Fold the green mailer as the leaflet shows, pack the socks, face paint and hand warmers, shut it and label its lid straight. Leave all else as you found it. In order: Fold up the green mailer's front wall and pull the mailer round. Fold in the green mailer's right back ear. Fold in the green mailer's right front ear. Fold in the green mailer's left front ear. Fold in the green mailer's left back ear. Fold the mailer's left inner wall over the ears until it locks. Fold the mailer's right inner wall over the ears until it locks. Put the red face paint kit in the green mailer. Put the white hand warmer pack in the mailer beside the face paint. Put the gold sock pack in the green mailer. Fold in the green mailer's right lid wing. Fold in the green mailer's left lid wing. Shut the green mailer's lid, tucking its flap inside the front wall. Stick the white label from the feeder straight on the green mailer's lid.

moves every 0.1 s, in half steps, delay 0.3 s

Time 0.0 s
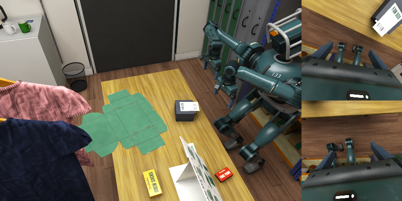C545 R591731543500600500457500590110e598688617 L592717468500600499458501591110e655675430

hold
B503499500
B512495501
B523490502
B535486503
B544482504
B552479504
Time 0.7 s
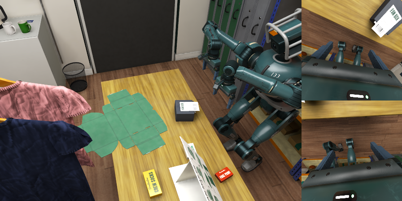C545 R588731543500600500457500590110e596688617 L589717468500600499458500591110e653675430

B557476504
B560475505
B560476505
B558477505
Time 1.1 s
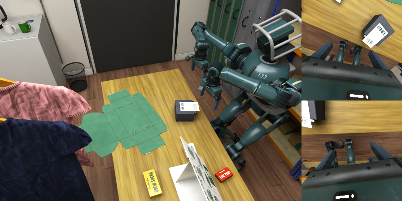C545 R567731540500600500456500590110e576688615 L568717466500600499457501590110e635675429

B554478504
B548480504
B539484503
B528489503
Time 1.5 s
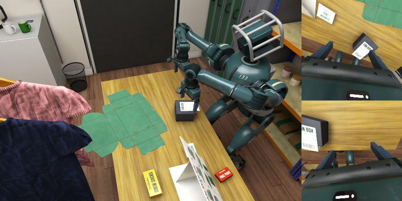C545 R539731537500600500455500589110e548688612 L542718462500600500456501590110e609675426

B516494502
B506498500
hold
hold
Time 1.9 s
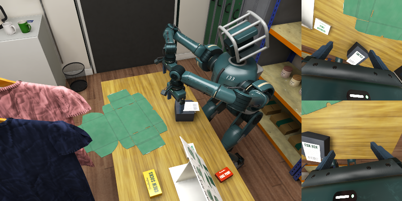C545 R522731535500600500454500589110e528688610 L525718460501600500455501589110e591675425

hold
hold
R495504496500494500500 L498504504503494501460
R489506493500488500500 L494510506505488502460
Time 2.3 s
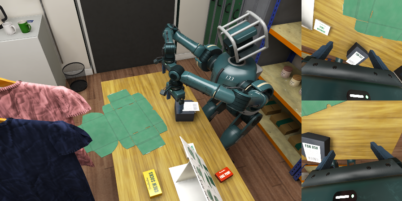C545 R522731535500600500454500589110e527688609 L525717460500600499455501589110e589675424

R480512489500478500500 L488516511508480502460
R472518484500470500500 L484522516509472504464
R469522481500466500500 L481526520512468505500
R469522481500464500500 L481528520513466506500
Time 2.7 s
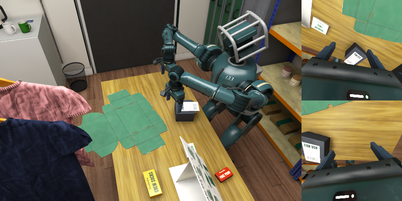C545 R520732534500600500449500586110e526688609 L524719461500600502450498587091e589675424

R469522481500462500500 L481528520513466506500
R467524482500462500500 L480528521515466505500
R467524482500464500500 L480528521515466505500
R468524484501464502500e490506483 L480526521514466504500
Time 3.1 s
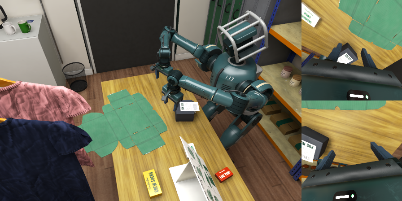C545 R514737530501600500428500570110e523690605 L520724465494599510431489572060e588678423

R469524486499462503500e490504483 L480526521512466505500e500502500
R468524484498462501500 L480528521513464506500
R468522484500462500500 L481526520513464506500
R469522481500464500500 L480528518515466505500
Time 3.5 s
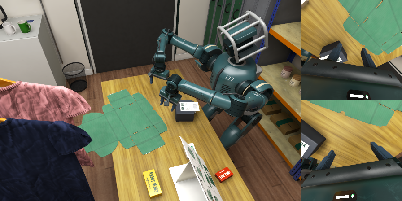C545 R507742526500600501412500548110e520692600 L516730470487598517416480550060e587681422

R469522481500464500500 L481528520515466505500
R469522481500462500500 L480526521513466506500
R469522478500462500500 L480526521513466506500
R470520476498464501500 L481528520515466505500
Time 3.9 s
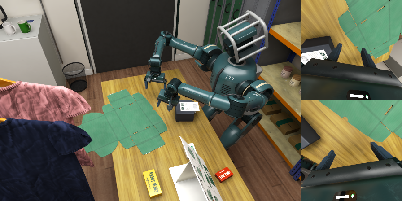C545 R500747522501600500402500522110e518695596 L512736474478595523407473525060e587682421

R469518474499464503500 L481526520515466505500
R470518471501462502500e491506468 L480526521512466505500
R471516468500462500500e492502461 L481526523512466505500e492490518
R470516467500464500500 L481526520513464506500
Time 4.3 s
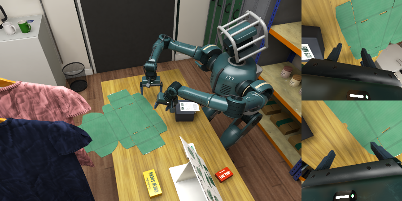C545 R494751518500600500400500494110e515697591 L508742478468591525405468497060e586683422

R473512465500464500500 L481524520513466506500
R476510465500466500500 L483524519514470504500
R480508472500474500500 L487520514511478503500
R487506482500484500500 L492512509506484503500
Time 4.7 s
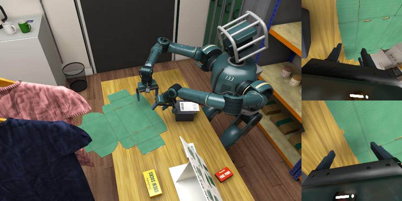C545 R487755511500600500406500467110e513699583 L503748483458588524411465470060e584682425

R495502491
hold
R498500501
hold
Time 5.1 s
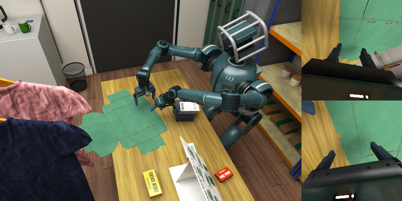C545 R484756505501600500412501452110e512700575 L501751485453585522417466455060e582681429

R500502500 L500502500
R500510500498500501500 L500508504
R500524500 L502518508
R502540499499500503500 L503532514500498500500
R501552497 L505542518
R501556497e498518501 L504542519
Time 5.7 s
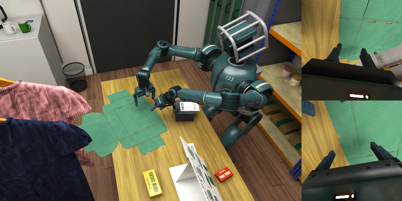C545 R484757505500600500412500452110e512701575 L501752486452585522418466455060e582681429

R502552499 L502540512
R502540499 L501532506
R500528500 L498524501
R500528500500498500500 L497516499
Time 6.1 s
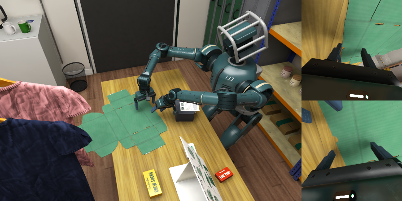C545 R484767505499600500412499452110e511705575 L502760489452585522418466454060e579682432

R500532500 L497512499
hold
hold
hold
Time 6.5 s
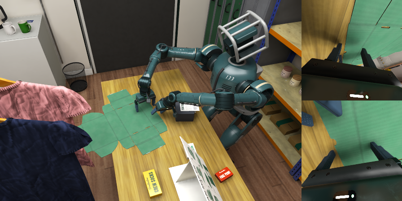C545 R484770505498600499412498452110e511707575 L502765490452585522418466454060e577684433

hold
L496502498
L494502497
hold
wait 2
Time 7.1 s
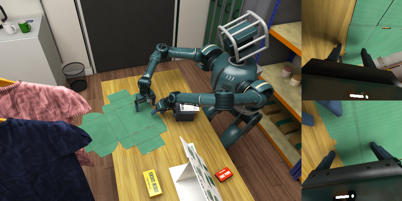C545 R484770505498600499412498452110e511707575 L502765490452585522418466454060e577684433

R500532500502500499497
R497532499
R496530498
R495530498 L497504499
R494528497
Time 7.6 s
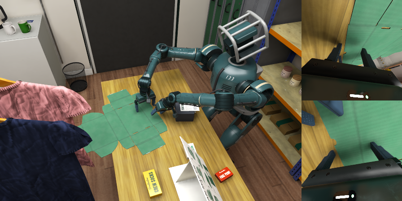C545 R484770505498600499412498452108e511707575 L502765489452585522418466454060e577685433

R494528497500498500497
R494528497500498500496
hold
R495528498502500499497
hold
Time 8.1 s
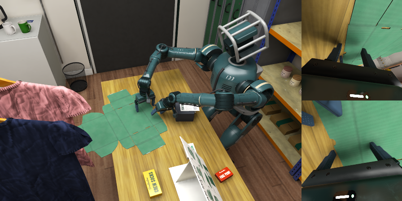C545 R483770505498600499412498452105e511707575 L502765489452585522418466454060e577685433

R497528499502500499497
hold
hold
R497528499501500497496
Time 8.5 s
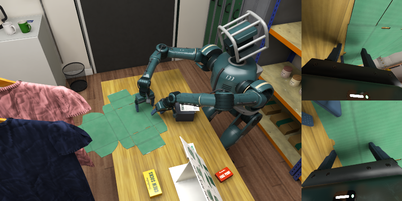C545 R483770504498600499413498452100e511707575 L502765489452585522418466454060e577685433

R497526499502500496500
R496524500505500493500
R496522500508500486500
R498520501511500482500
R498518501511500482497 L496502498
R499516503511500480496 L491504496
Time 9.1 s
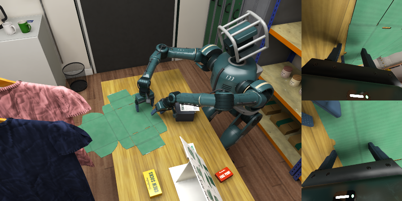C545 R483770504498600499413498452097e511707574 L502765489452585522418466454060e577685433

R499516503511500480500 L486504492
R499516503511500480500 L482506489
R499516503511500480500 L480506489
R499516503511500480500 L477506488
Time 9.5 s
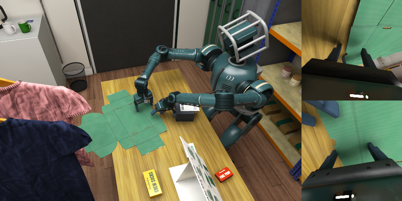C545 R483769504507600504413507452094e511707570 L501765489452585522418466454060e577685433

R499516503511500482497 L478504490
R499516503509500483496 L482504489
L487504494
R500520504506498490500 L490502494
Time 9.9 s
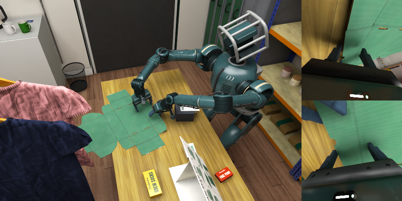C545 R482768504516598509414518452093e511708564 L497766487452585522418466454060e576688432

R503520505507498492497
hold
R507520505505500493497
hold
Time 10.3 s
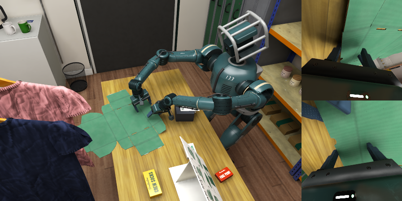C545 R482767503520597511415523453089e511709560 L496766486453585522418466454060e576690432

R508518507505500493497
hold
R509518508506500490529
R515518510 L490496494
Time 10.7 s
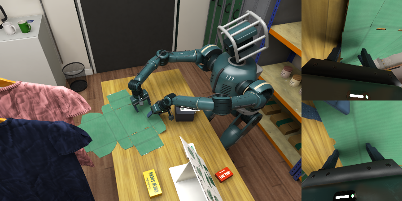C545 R481767503520597511415523453083e511709560 L496766486453585522417467454060e576690432

R516518512 L489490493
R516520512 L485478490500502500500
R516522512e500504509 L479468484
R516522512505498493500e498500501 L475466480504500495500
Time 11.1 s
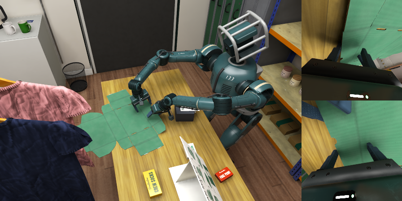C545 R482767504521597511415524453094e511709560 L495766486453585522418466454060e576690432

Re499508498 L467468475506498490500
L466482476506498487500
L468498479508498486500
L474510483506498487500
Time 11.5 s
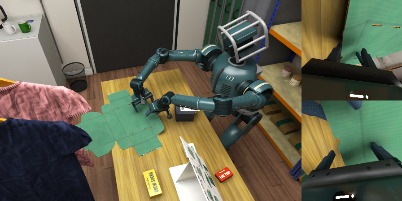C545 R484767504519598510414521453110e511707563 L493761484455586524416469456060e576691431

L479518487506498490500
L486518492503498494500
L489514493
L493508495499500498500
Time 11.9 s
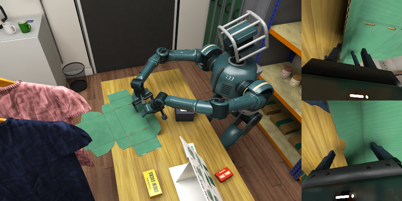C545 R484767504519598510414521453110e511707564 L488758480464589529413480454060e573697432

L494504497500500500500
hold
L496502498500498500500
hold
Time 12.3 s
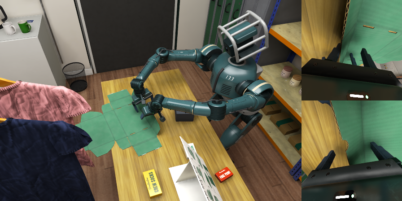C545 R484767504519598510414521453110e511707564 L486761480468590531413484454060e572700434

L496502498500500500460
L496502498500500500460
L497502499500498500460
L500504500499498498460
L504504502501500497460
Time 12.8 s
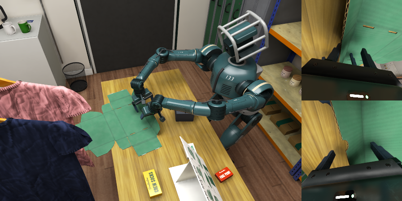C545 R484767504519598510414521453110e511707564 L486761480468589531413485454060e571701434

L506504503502500496467
L506504503
R510510510 L506504503501498497500
R509496508 L506504503502498496500
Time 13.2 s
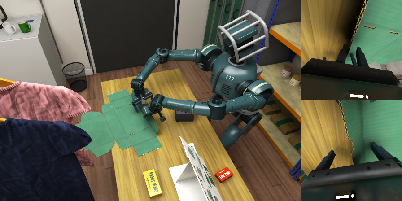C545 R484767504519598510415521453110e511707564 L487761480469590531413486453024e572700434

R508466507 L506504503
R505432504 L504506500502498496500
R503408501e507458492
R502406499e510452490
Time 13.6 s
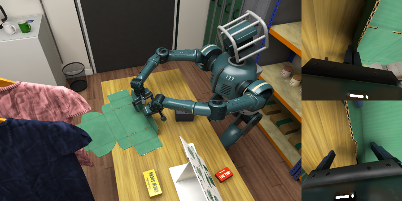C545 R484766505520597511415523452110e511707564 L489761481470590532412488454003e572700433

R500422500 L503506501
R500444500
R500472500
hold
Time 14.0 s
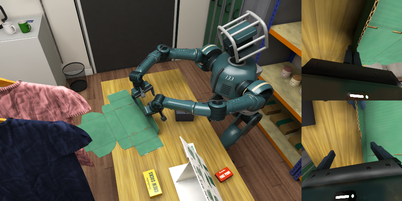C545 R485750505523597513416526453110e512700562 L489761481471590533412488454002e572700433

R500500500
hold
R500500500500500500465
R501500502501504497500
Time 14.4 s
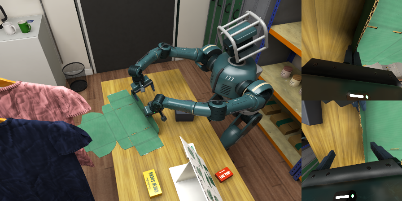C545 R485742506523596513416527453110e513696561 L489761481471590533412488454002e572700433

R506500506501508493500
R513498511499512487500
R521494516498518480500
R525494520499522478500 L504506502
R526492522500524475500 L505506504
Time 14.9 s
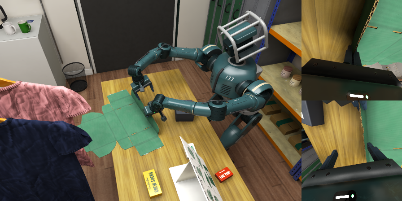C545 R486742506527595512415530456086e513697562 L489761481471590533412488454002e572700433

R527492524500526472500 L509506508502502496500
R526490522500526472500 L514506517502508496500
R526492522499526473500e498508538 L520506528502514496500
R526490522499526473500 L525506536502520495500
